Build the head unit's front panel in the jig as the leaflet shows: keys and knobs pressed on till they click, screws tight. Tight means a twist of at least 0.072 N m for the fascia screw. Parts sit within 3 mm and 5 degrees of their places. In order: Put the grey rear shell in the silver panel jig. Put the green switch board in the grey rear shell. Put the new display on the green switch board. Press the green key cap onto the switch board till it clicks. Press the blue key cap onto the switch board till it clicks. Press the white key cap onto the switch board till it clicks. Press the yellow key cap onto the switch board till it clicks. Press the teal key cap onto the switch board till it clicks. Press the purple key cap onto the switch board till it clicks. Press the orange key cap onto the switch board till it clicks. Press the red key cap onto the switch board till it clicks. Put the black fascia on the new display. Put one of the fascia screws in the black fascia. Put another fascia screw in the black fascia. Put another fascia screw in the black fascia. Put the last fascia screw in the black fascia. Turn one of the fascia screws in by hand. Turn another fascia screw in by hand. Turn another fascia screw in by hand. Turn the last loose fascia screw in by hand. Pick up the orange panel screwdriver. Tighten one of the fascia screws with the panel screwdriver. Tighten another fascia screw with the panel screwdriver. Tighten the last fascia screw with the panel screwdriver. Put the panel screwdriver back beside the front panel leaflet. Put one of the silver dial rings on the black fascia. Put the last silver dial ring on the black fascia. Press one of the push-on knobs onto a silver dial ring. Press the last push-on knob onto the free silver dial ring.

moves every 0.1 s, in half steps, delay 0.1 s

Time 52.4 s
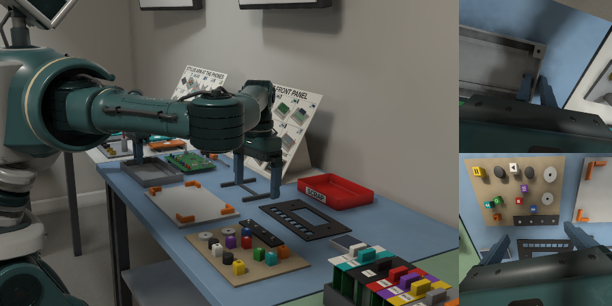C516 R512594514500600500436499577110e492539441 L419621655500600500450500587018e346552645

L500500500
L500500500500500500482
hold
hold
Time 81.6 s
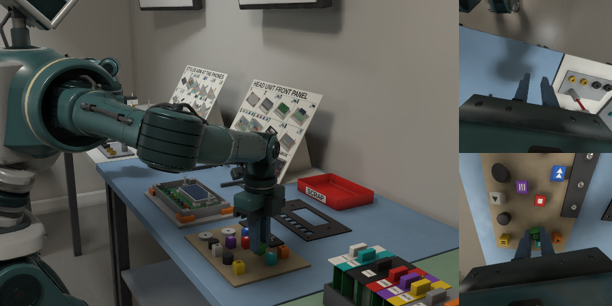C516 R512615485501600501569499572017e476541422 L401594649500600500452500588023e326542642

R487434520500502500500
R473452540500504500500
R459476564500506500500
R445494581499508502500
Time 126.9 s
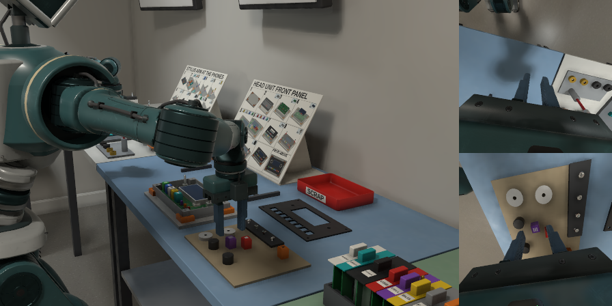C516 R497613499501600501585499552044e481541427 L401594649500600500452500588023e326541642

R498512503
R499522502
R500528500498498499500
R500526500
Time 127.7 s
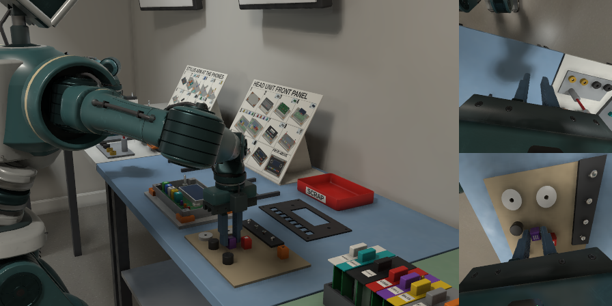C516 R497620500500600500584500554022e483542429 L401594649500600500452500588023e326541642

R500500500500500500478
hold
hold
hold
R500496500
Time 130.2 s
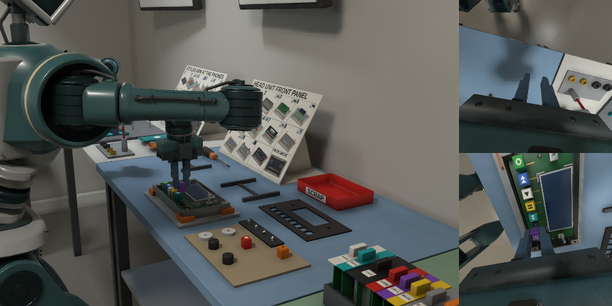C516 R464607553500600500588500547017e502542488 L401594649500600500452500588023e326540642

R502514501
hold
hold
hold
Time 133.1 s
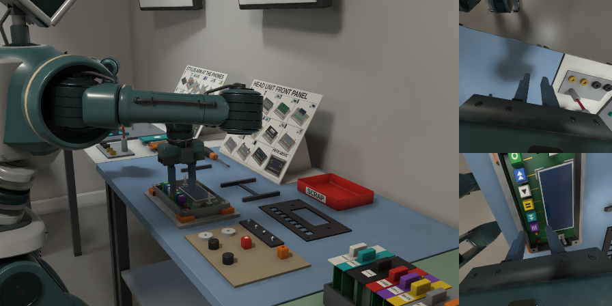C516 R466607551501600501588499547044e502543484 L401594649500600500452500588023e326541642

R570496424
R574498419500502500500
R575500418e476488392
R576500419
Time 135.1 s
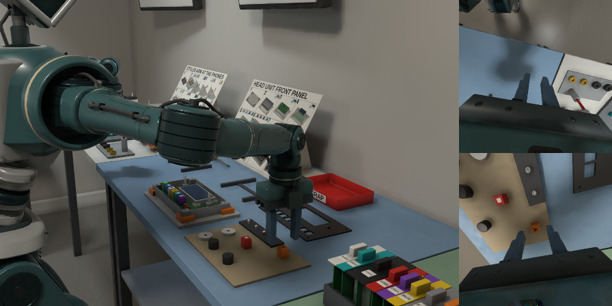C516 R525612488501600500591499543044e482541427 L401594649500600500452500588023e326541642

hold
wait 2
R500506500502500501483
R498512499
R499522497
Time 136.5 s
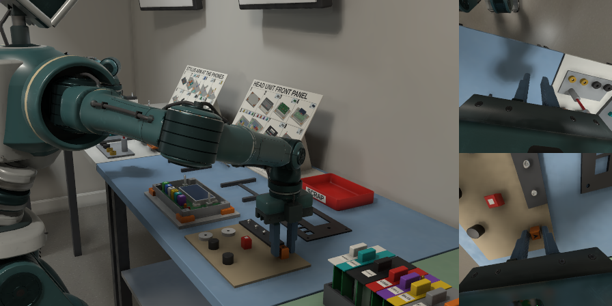C516 R525619488500600501591499542026e482542428 L401594649500600500452500588023e326541642

hold
hold
R500496500
R500486500
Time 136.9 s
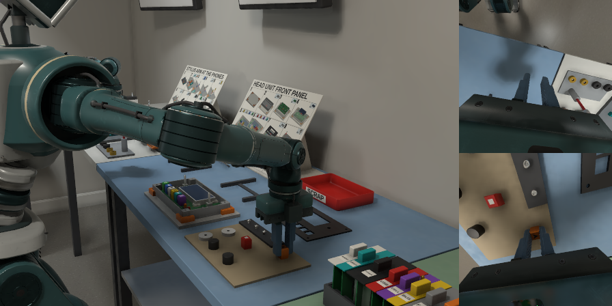C516 R525619488500600501591499542017e482542428 L401594649500600500452500588023e326541642

R500470500
R500448500
R498432503
R486434514
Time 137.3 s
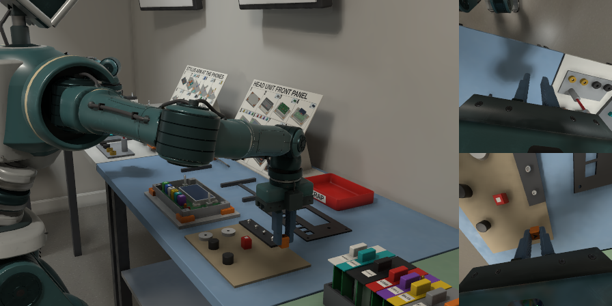C516 R525611488501600501591499542017e481541427 L401594649500600500452500588023e326541642

R472450531500498500500
R454474551
R438490567e522496522
R428500575499498502500e529494532
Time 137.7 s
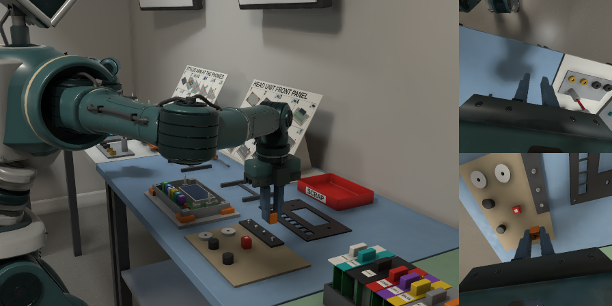C516 R517602496501600501590499543017e482540427 L401594649500600500452500588023e326541642

R427500576e532494538
R428502575500498500500e535498545
R428500575e537500552
R428500575e538500562
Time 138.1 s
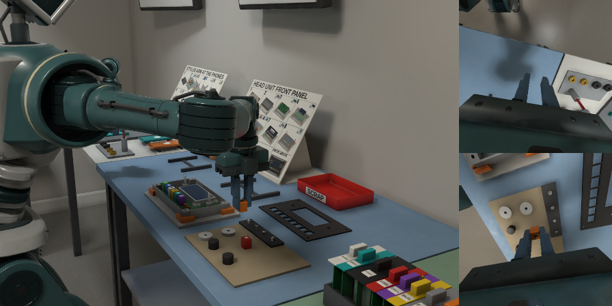C516 R502602512501600500590499544017e488539436 L401594649500600500452500588023e326540642

R428498575500498500500e541498571
R428500575
R430500576
R427500576502498501500
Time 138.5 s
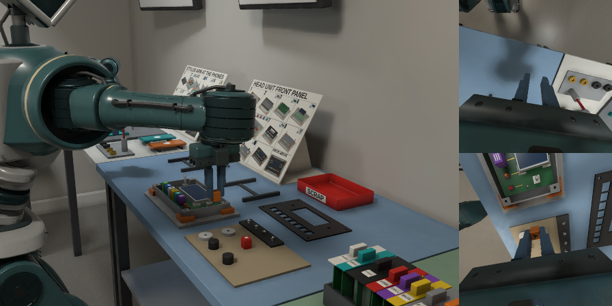C516 R486602528501600500589499545017e497539451 L401594649500600500452500588023e326541642

R428500575
R434506569e516498598
R443512560500498500500e510500586
R462528539
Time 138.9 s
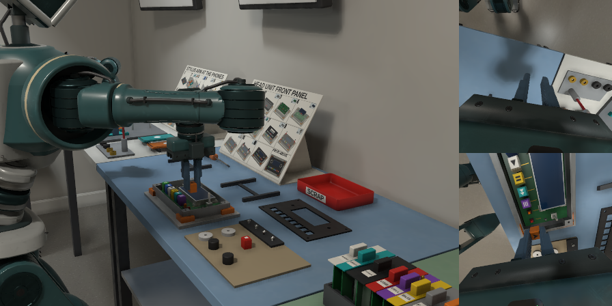C516 R471603543501600500589499546017e502539472 L401594649500600500452500588023e326541642

R481540521
R496538507
R500526500
R500514500
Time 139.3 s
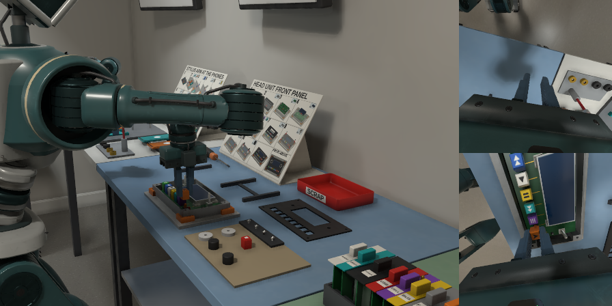C516 R467610547501600500588499547017e502543481 L401594649500600500453500588023e326541642

R500506500
hold
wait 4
R501504498
R501508498
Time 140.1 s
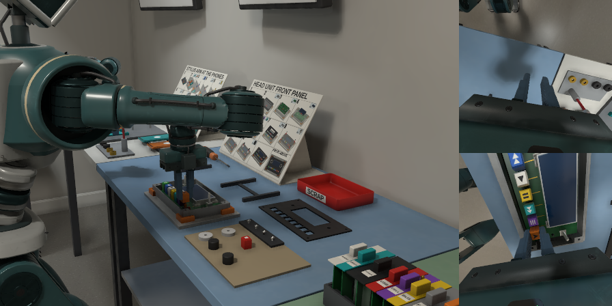C516 R467611547501600501588499547017e502544481 L401594649500600500452500588023e326541642

R501514498
R499516497
R498520499
R500520500
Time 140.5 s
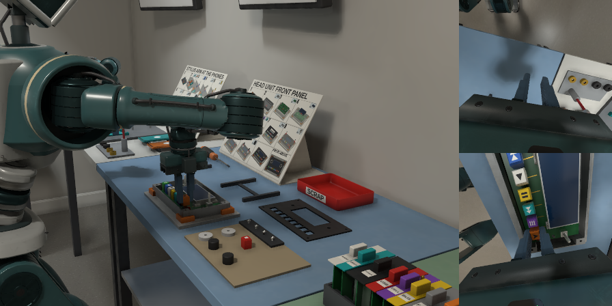C516 R468614547501600501588499547017e502545481 L401594649500600500452500588023e326541642

R500514500
R500516500
hold
hold
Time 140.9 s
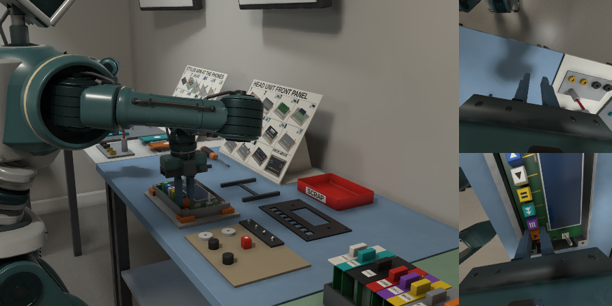C516 R468615547501600501588499547017e502546481 L401594649500600500452500588023e326541642

R500510500
R500502500499500502514
R500502500500500500508
hold
R498498499500500500500
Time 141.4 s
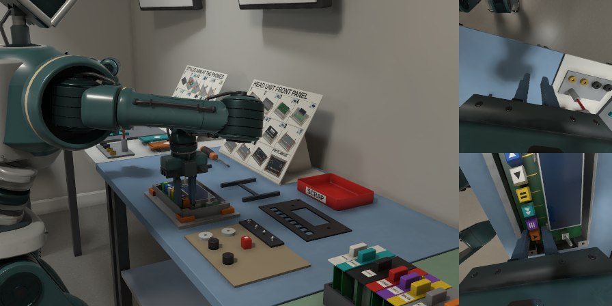C516 R468616547501600501588499547025e502546481 L401594649500600500452500588023e326541642

R500496500
R500486500
R500474500500500500519
R506458494
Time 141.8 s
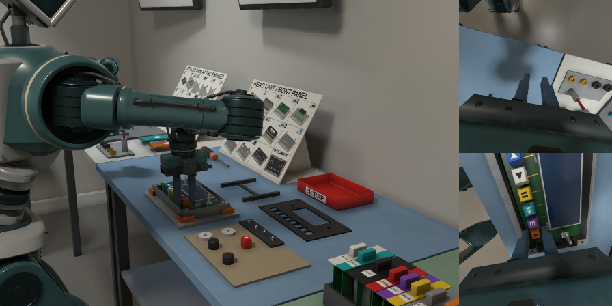C516 R467614547500600500588499547027e502546481 L401594649500600500452500588023e326541642

R515450481500502500500
R532462459
R551482435500502500500
R561494423500502500500
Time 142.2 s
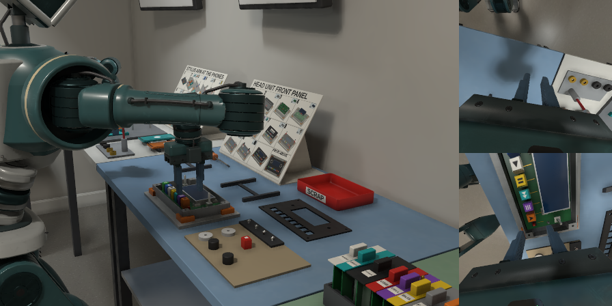C516 R473605541501600501589499546044e502541474 L401594649500600500452500588023e326541642

R566498417500502500500
R567500415500504500500e466488393
R567500415
R567500418498502499500
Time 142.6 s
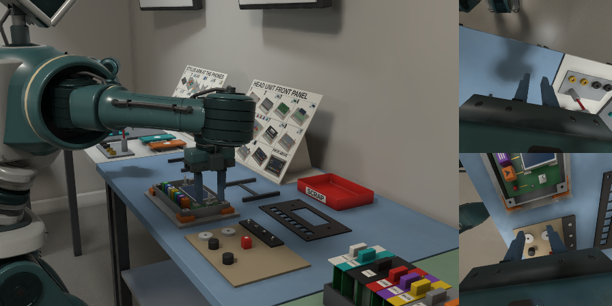C516 R487605523501600501590499544044e496540450 L401594649500600500452500588023e326541642

R567502415498502499500
R565502418500504500500
R560506425
R544520445
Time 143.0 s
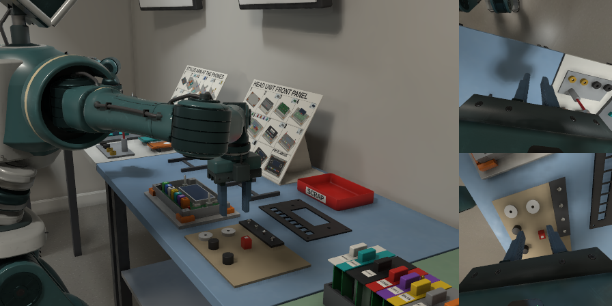C516 R501605505501600501591499542044e486540433 L401594649500600500452500588023e326541642

R527534467
R512534486
R503526495498502499500
R500514500
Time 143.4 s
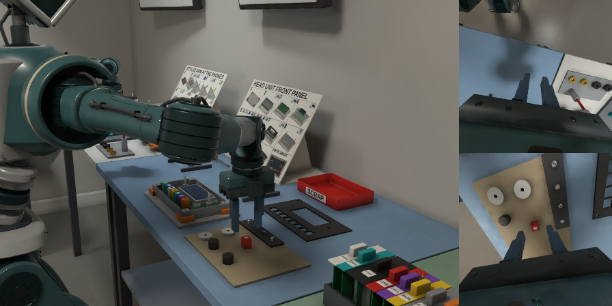C516 R506611499501600501591499542044e482540428 L401594649500600500452500588023e326541642

R499506502
hold
hold
R500500500
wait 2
R500506500500500500483
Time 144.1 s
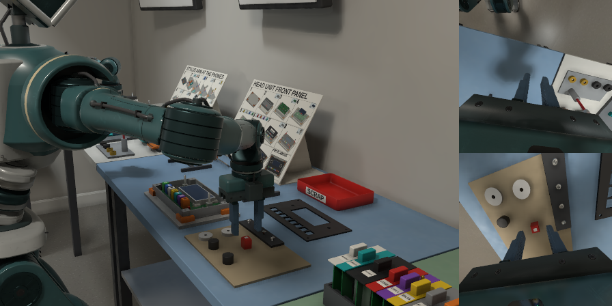C516 R506613499501600500591499541044e483541429 L401594649500600500452500588023e326541642

R499512497
R499522497
R498530499
R500528500
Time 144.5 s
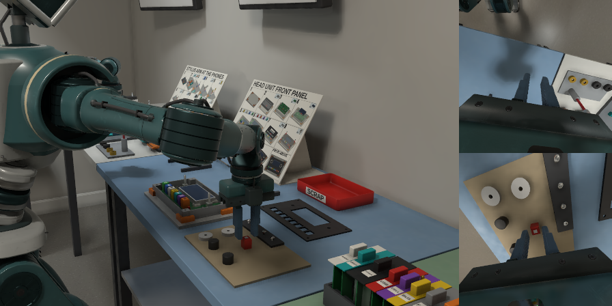C516 R506616499501600500591499541027e483541429 L401594649500600500452500588023e326541642

R500518500
hold
R500502500
hold
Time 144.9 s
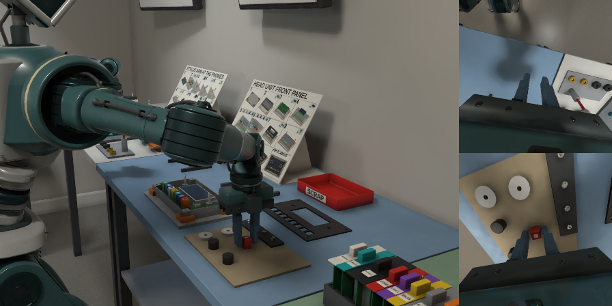C516 R506619499501600500591499541027e483542430 L401594649500600500452500588023e326541642

R500500500502500501473
R500500500
R500500500500500500500
hold
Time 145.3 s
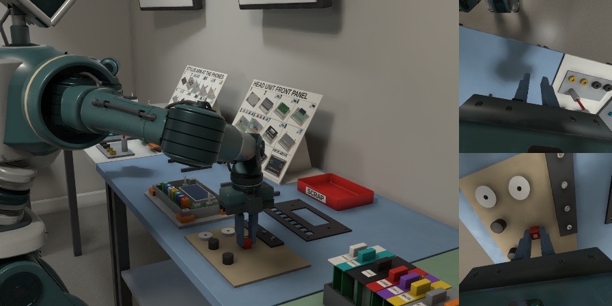C516 R506619499500600501591499541017e483542429 L401594649500600500452500588023e326541642

R500492500
R500478500
R500456500
R499434502
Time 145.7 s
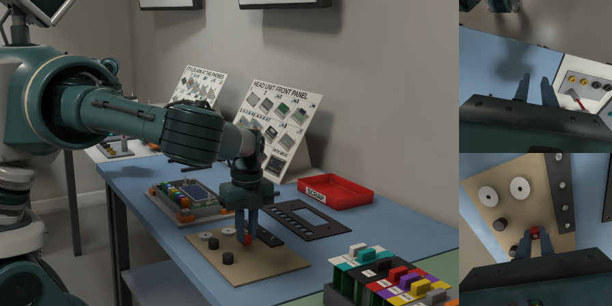C516 R506616499501600501591499541017e483541429 L401594649500600500452500588023e326541642

R489430512
R474444531
R457466553499498502500
R441486574500496500500e545494555
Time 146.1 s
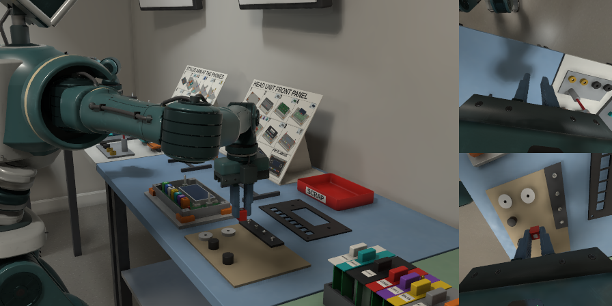C516 R502603503501600501591499541017e483540429 L401594649500600500452500588023e326541642

R433498585500496500500e551494571
R429500587500496500500e553496586
R427500586500496500500e548498593
R430500586e543500601
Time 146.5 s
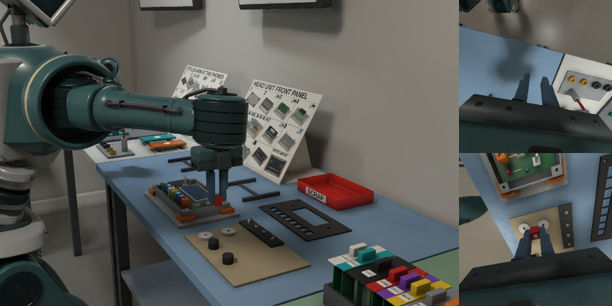C516 R487602521501600500590499544017e493539443 L401594649500600500452500588023e326541642

R433502582502496501500e535502606
R435506579e524504608
R448518564500498500500
R469536539
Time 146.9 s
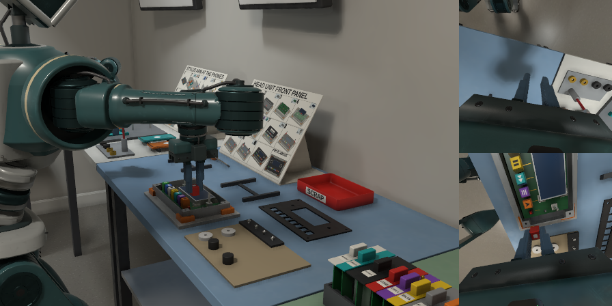C516 R473603538501600500589499546017e501539466 L401594649500600500452500588023e326541642

R486542517
R497534505
R500522500
R500510500
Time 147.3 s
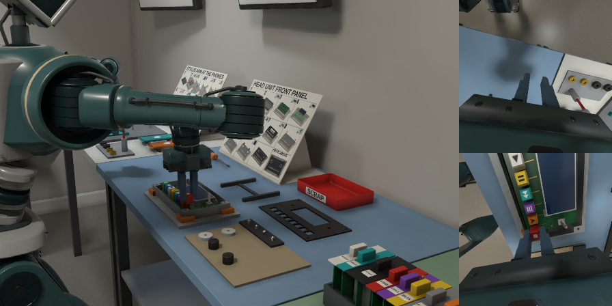C516 R470611542501600500589499546017e502543475 L401594649500600500453500588023e326541642

hold
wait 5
R500504500
R501508498
R501514498502498501500
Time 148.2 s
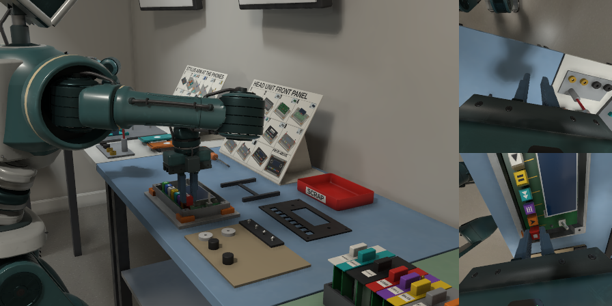C516 R470612542501600500589499546017e502544475 L401594649500600500452500588023e326541642

R501518498
R500520500500500500500
R500518500
R500514500
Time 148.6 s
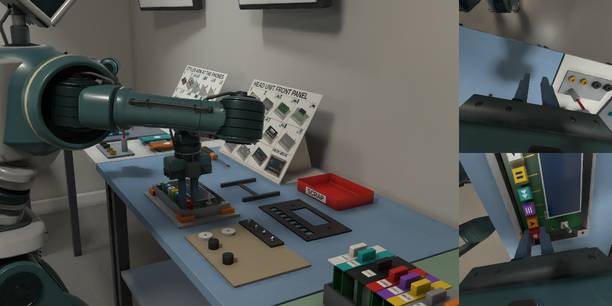C516 R470615542500600501588499547017e502546474 L401594649500600500452500588023e326541642

R500516500
hold
hold
R500510500
R500504500500500500515
